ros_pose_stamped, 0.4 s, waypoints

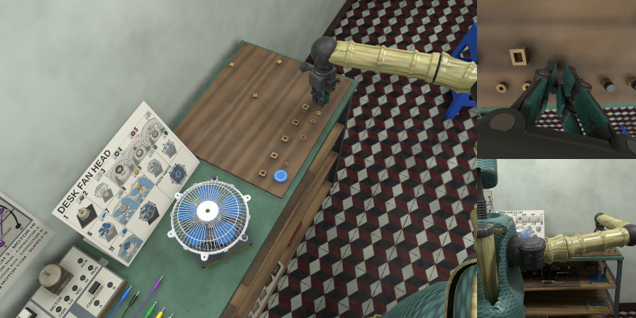R 780 -519 41, -1 0 -100, -11 -99 1, 12. Base. Camera 247 274 1201, 43 -30 -85, -71 -70 -11
pose: {position: {x: 0.7804, y: -0.5186, z: 0.0415}, orientation: {x: 0.999, y: -0.054, z: -0.004, w: 0.002}}
gripper: {position: 0.0124}
base: {forward: 0.0000, left: 0.0000, turn_left: 0.000}

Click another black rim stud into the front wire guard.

pose: {position: {x: 0.7811, y: -0.5126, z: 0.0587}, orientation: {x: 0.999, y: -0.055, z: -0.003, w: 0.003}}
gripper: {position: 0.0000}
